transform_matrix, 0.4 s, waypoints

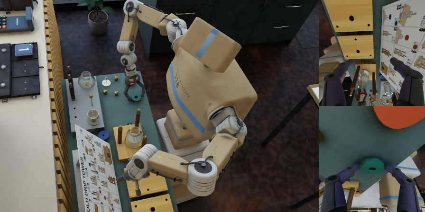R 213 -263 -18, -7 50 -86, -99 -14 0, 65, tips 0 -41 146, 0 41 147. L 412 262 178, -2 -17 -98, 99 -11 0, 90, tips 0 53 146, 0 -53 146. Base. Camera 614 665 1436, -29 -47 -83, -93 35 13
right matrix: 0.127 -0.990 -0.069 0.213 -0.854 -0.144 0.500 -0.263 -0.505 -0.004 -0.863 -0.018; gripper: 0.065; thumb: 0.000 -0.041 0.146; index: 0.000 0.041 0.147
left matrix: 0.108 0.994 -0.021 0.412 0.979 -0.110 -0.172 0.262 -0.173 -0.002 -0.985 0.178; gripper: 0.090; thumb: 0.000 0.053 0.146; index: 0.000 -0.053 0.146
base: 0.000 0.000 0.000

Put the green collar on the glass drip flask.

right gripper: 0.039; thumb: 0.000 -0.031 0.146; index: 0.000 0.032 0.147
left matrix: 0.108 0.994 -0.021 0.412 0.979 -0.110 -0.173 0.262 -0.174 -0.002 -0.985 0.178
